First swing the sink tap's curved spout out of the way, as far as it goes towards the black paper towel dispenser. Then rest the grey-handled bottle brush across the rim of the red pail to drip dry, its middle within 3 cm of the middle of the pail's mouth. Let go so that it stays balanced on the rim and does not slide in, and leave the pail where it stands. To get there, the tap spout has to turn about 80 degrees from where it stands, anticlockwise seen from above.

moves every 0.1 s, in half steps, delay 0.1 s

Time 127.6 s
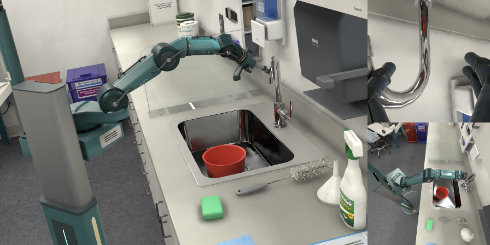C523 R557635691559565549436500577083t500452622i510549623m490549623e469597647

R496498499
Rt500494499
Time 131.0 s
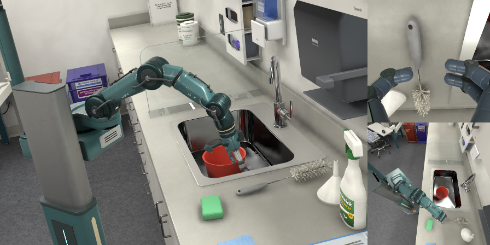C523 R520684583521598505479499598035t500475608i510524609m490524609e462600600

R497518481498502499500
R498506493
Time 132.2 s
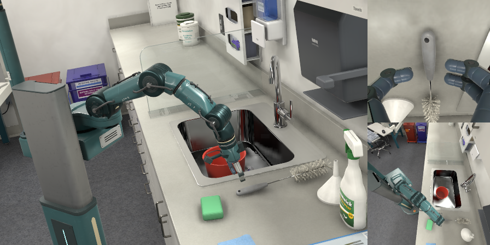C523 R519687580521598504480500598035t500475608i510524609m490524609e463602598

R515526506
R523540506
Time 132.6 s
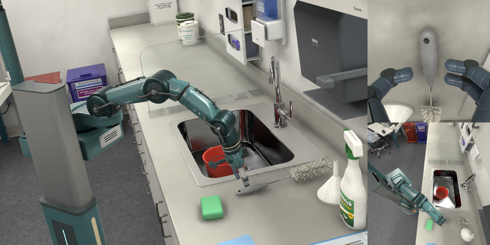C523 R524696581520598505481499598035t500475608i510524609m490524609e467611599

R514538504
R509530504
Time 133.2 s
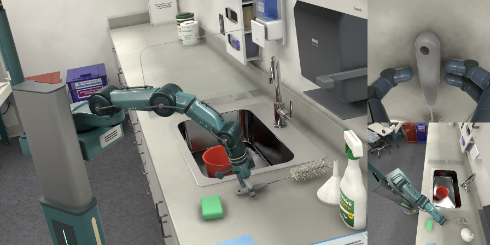C523 R527704581521598504481500598035t500475608i510524609m490524609e469620600

Rt500503500i500496500m500496500
Rt500504500i500495500m500495500
Rt500504500i500495500m500495500
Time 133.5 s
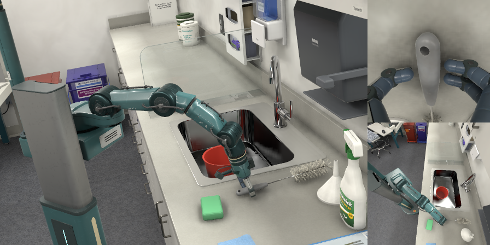C523 R527704581521598504481500598032t500477609i510522609m490522609e469620600

Rt500503500i500495500m500495500
Rt500502500i500495500m500495500
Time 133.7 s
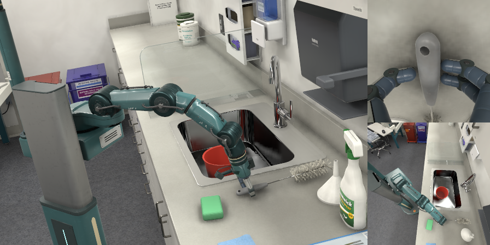C523 R527704581521598504481500598025t500479609i510519609m490519609e469620600

Rt500503500i500495500m500495500
Rt500501500i500495500m500495500
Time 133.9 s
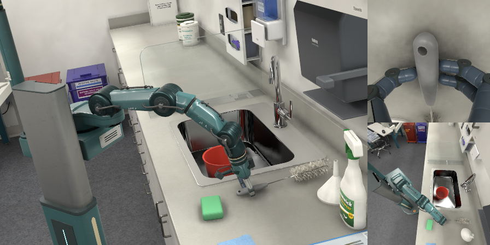C523 R527704581521598504481500598022t500480609i510516610m490516609e469620600

Rt500502498i500498499m500498499
Rt500508495i500494496m500494496
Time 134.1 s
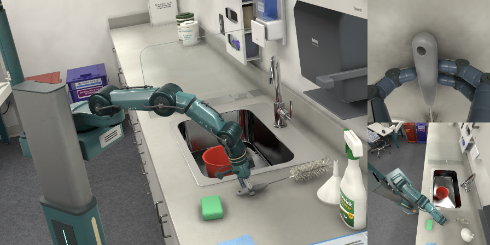C523 R527704581521598504481500598021t500480609i510515610m490515610e469620600

Rt500514492i500490494m500490494
Rt500514492i500489494m500489494
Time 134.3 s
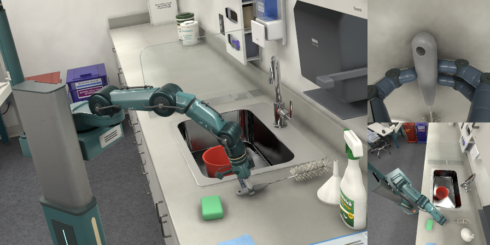C523 R527704581521598504481500598019t500482607i510514608m490514608e469620600

Rt500515492i500488494m500488495
hold
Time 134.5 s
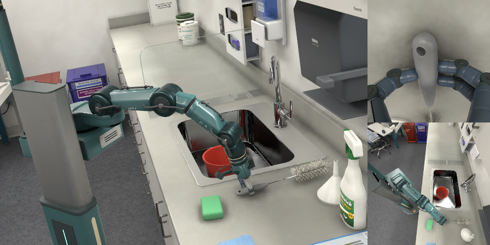C523 R527704581521598504481500598018t500482608i510514608m490514608e469620600

hold
hold
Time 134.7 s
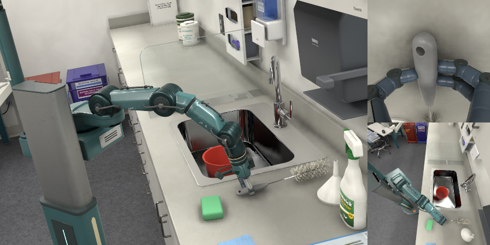C523 R527704581521598504481500598018t500482608i510514608m490514608e469620600

R499482502501500498500
R499464504
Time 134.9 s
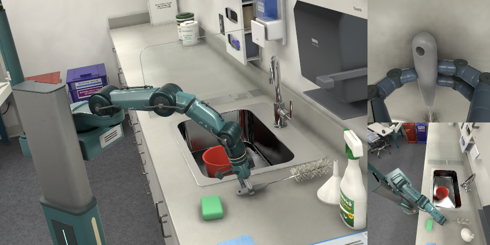C523 R527702581521598504481500598017t500482608i510513608m490513608e468619600

R497440505499500496500
R493420511500502492500
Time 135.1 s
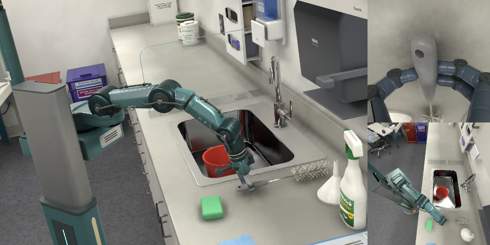C523 R527696581523597504481500598017t500482608i510513608m490514609e467613600

R489410526502508492500
R483416547502514494500
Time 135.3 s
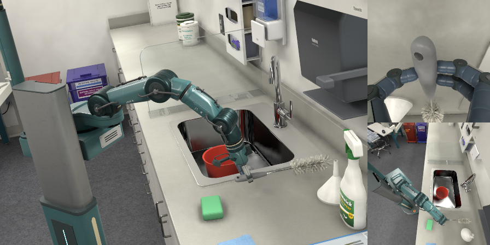C523 R526687584526596504484500599017t500482608i510513608m490514609e465603601

R476440574501522496500
R472464592501526498500t500515490i500490496
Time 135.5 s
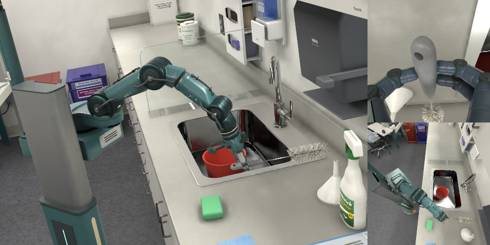C523 R523680591528596502492500600017t500482608i510513608m490513609e462594606

R469482601500528500500
R469494603500530500500
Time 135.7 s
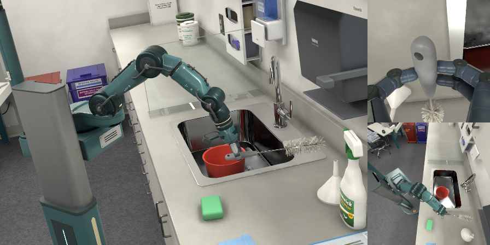C523 R520678602529596499503500600017t500482608i510513608m490514609e460587614

R467500603500530500500
R467502601500530500500
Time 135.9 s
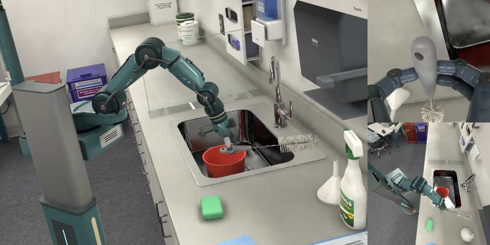C523 R516678613529596496514500599017t500482608i510513608m490514609e459583622

R467504601500530500500
R467506601500528500500
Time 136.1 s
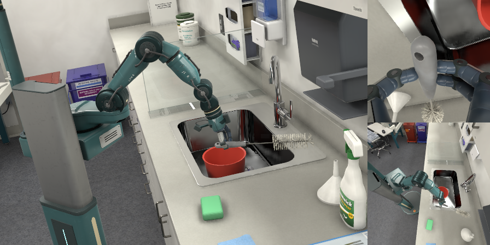C523 R513678623528596493525500597017t500482608i510513608m490514609e459581631

R467510601500528500500
R467512601501530502500e499498581
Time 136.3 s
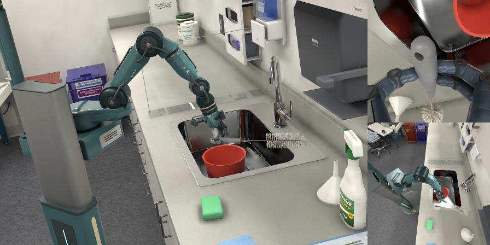C523 R510679635527596490534500594017t500482608i510513608m490514609e459579641

R467512601499528502500e498502580
R466514597500528500500
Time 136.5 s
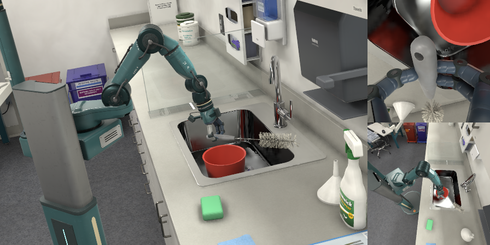C523 R506681646525596487544500590017t500482608i510513608m490514609e458580650

R466518597501528498500
R466518599500528500500
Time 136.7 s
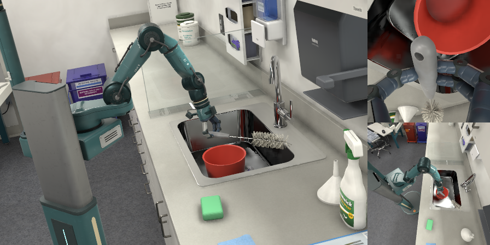C523 R503683656524596485553500585017t500482608i510513608m490514609e458580659

R466520599500526500500
R469520595500524500500
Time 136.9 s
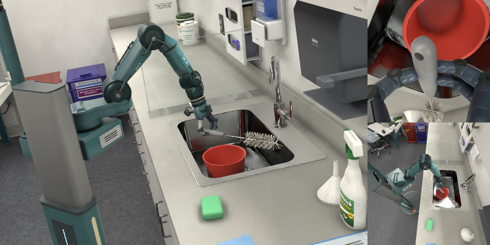C523 R499685667522596482561500579017t500482608i510513608m490514609e457582668

R471520587500524500500
R474518576501520498500
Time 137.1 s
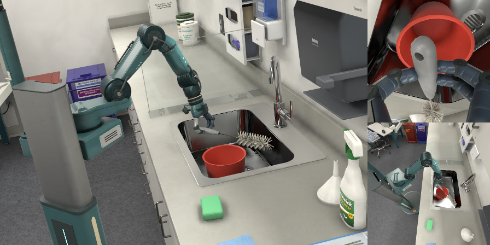C523 R496688677520596480568501573017t500482608i510513608m490514609e457584676

R479514556501514498500
R485510535500510500500i500490497m500488494
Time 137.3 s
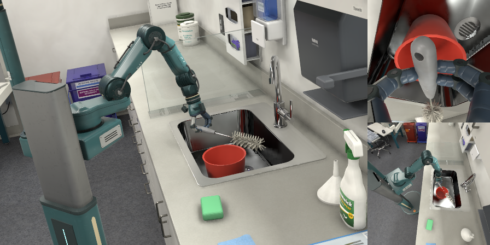C523 R494690684520596479572500569017t500482608i510513608m490514609e456586681

R493504517
hold
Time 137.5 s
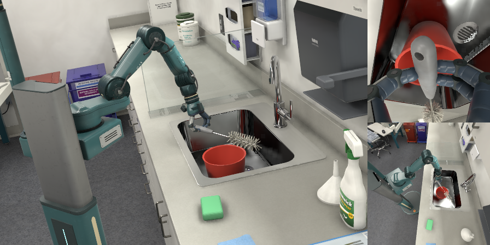C523 R493690686519596479574500568017t500482608i510513609m490514609e455587683

hold
hold
